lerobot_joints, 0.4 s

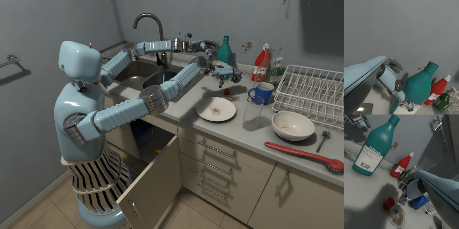R joints 121 29 -82 47 -113 49 -133, 852 64 941, 17 4 -99, 97 19 17, 64, tips 16 48 128, 25 129 127, 6 129 127, -11 130 122, -27 133 106. L joints 112 75 -84 73 50 -36 128, 866 308 1030, 65 -63 -43, -69 -72 0, 108, tips 16 -23 126, 25 -155 127, 7 -155 127, -11 -156 122, -28 -156 103. Torso joints 171. Camera 448 -744 1450, 8 77 -63, 98 -17 -8
{"right_j1.pos": 120.9, "right_j2.pos": 28.7, "right_j3.pos": -82.4, "right_j4.pos": 46.8, "right_j5.pos": -113.4, "right_j6.pos": 48.7, "right_j7.pos": -133.3, "right_grip.pos": 59, "right_thumb_x.pos": 16.3, "right_thumb_y.pos": 48.3, "right_thumb_z.pos": 127.8, "right_index_x.pos": 24.8, "right_index_y.pos": 128.7, "right_index_z.pos": 127.3, "right_middle_x.pos": 6.4, "right_middle_y.pos": 129.1, "right_middle_z.pos": 127.2, "right_ring_x.pos": -11.3, "right_ring_y.pos": 130.0, "right_ring_z.pos": 122.4, "right_little_x.pos": -27.2, "right_little_y.pos": 132.6, "right_little_z.pos": 106.2, "left_j1.pos": 112.0, "left_j2.pos": 74.5, "left_j3.pos": -83.6, "left_j4.pos": 73.0, "left_j5.pos": 50.1, "left_j6.pos": -36.0, "left_j7.pos": 128.3, "left_grip.pos": 100, "left_thumb_x.pos": 16.1, "left_thumb_y.pos": -22.8, "left_thumb_z.pos": 126.3, "left_index_x.pos": 24.9, "left_index_y.pos": -155.2, "left_index_z.pos": 127.3, "left_middle_x.pos": 6.5, "left_middle_y.pos": -155.2, "left_middle_z.pos": 127.3, "left_ring_x.pos": -11.4, "left_ring_y.pos": -155.9, "left_ring_z.pos": 122.4, "left_little_x.pos": -27.9, "left_little_y.pos": -155.8, "left_little_z.pos": 103.1, "t1.pos": 170.7}

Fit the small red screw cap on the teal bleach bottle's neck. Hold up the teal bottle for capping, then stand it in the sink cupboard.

{"right_j1.pos": 121.0, "right_j2.pos": 28.8, "right_j3.pos": -82.4, "right_j4.pos": 47.0, "right_j5.pos": -113.5, "right_j6.pos": 48.8, "right_j7.pos": -133.1, "right_grip.pos": 57, "right_thumb_x.pos": 16.3, "right_thumb_y.pos": 50.9, "right_thumb_z.pos": 127.8, "right_index_x.pos": 24.8, "right_index_y.pos": 126.3, "right_index_z.pos": 127.3, "right_middle_x.pos": 6.4, "right_middle_y.pos": 126.6, "right_middle_z.pos": 127.2, "right_ring_x.pos": -11.3, "right_ring_y.pos": 127.4, "right_ring_z.pos": 122.4, "right_little_x.pos": -27.2, "right_little_y.pos": 130.2, "right_little_z.pos": 106.2, "left_j1.pos": 112.0, "left_j2.pos": 74.5, "left_j3.pos": -83.5, "left_j4.pos": 73.1, "left_j5.pos": 50.0, "left_j6.pos": -36.2, "left_j7.pos": 128.3, "left_grip.pos": 100, "left_thumb_x.pos": 16.1, "left_thumb_y.pos": -26.3, "left_thumb_z.pos": 126.3, "left_index_x.pos": 24.9, "left_index_y.pos": -151.7, "left_index_z.pos": 127.3, "left_middle_x.pos": 6.5, "left_middle_y.pos": -151.6, "left_middle_z.pos": 127.3, "left_ring_x.pos": -11.4, "left_ring_y.pos": -152.4, "left_ring_z.pos": 122.4, "left_little_x.pos": -27.9, "left_little_y.pos": -153.8, "left_little_z.pos": 104.6, "t1.pos": 170.7}
